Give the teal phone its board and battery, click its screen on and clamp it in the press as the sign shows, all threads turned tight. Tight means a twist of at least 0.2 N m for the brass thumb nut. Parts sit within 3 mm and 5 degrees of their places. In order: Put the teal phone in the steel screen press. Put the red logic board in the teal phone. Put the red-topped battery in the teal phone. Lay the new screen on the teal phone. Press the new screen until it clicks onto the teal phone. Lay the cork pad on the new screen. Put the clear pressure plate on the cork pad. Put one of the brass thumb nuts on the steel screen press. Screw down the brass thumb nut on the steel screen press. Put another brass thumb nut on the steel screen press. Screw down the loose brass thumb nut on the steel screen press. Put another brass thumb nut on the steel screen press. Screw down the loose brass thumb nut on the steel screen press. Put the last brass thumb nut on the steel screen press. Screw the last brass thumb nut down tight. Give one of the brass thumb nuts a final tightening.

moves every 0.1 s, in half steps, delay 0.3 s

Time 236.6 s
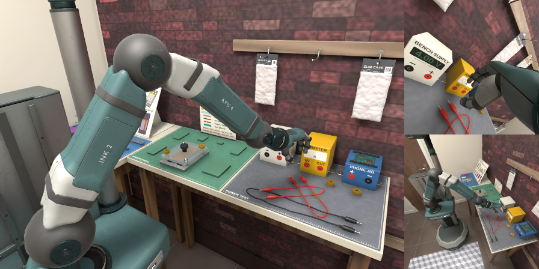C525 R571605440538589524576455547039t515520624i524574626m506574625e470517373

R582504447504524528500
R570504452504524530500
R563506457504524532500
R557508460504524532500
R556512462504522530500
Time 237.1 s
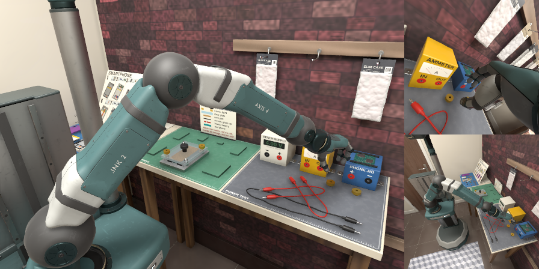C525 R595606426522595520592473527039t515520624i524574626m506574625e485527371

R550524469506522527500
R544536480507522523500
R529546494508516513500
R515546506507510505500
R503528508
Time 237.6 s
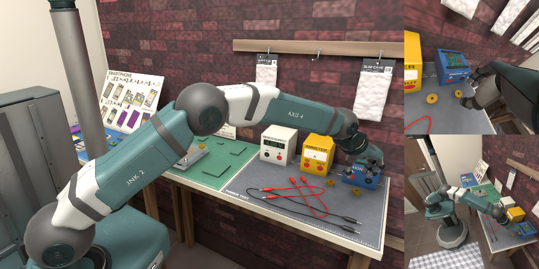C525 R607612418500597522600498506039t515520624i524574626m506574625e497542371

R501510504
hold
hold
R503518504
R503534510
R502538512
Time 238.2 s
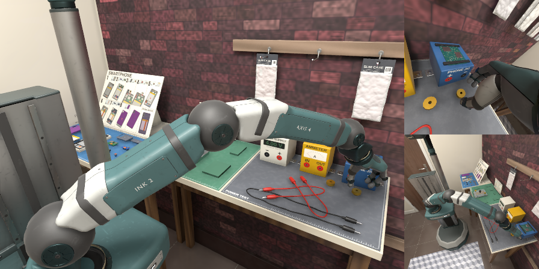C525 R609618419499597525600500502039t515520624i524574626m506574625e500547372

R499528510500498500500
R495520507498494498500
R490514503494490499500t501505500i500495500m500496500
R484506502488484498500
R482500502484478498500t500501500i500499500m500501500
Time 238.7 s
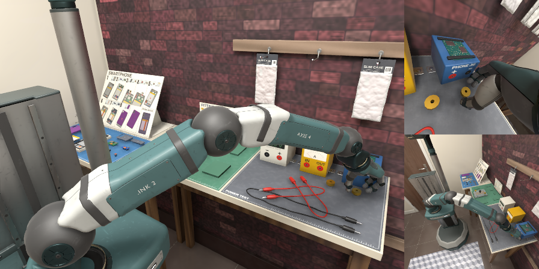C525 R610625421499597525600500503039t515520624i524574626m506574625e502551373

R484500502479474497500t500505499i499498499m500498499
R486502500479470495500t501509498i499496499m500496499
R486502500479470495500t501511498i499494499m500494499
R488500502479472495500
R492498501488482498500t499494502i501502501m500501502
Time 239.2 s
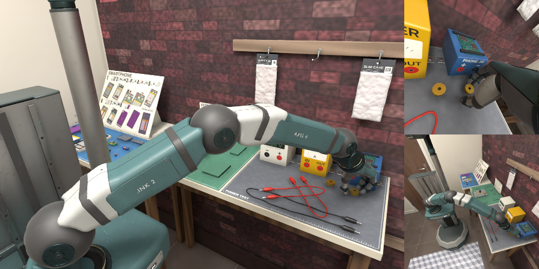C525 R606627421498599514598499519032t515524624i524571625m506572625e501550374

Rt499492502
Rt499492502m500502501
R500500500500500500500t500504500i500495500m500494500
Rt500507500i500494500
Rt500508499i500494499m500494499
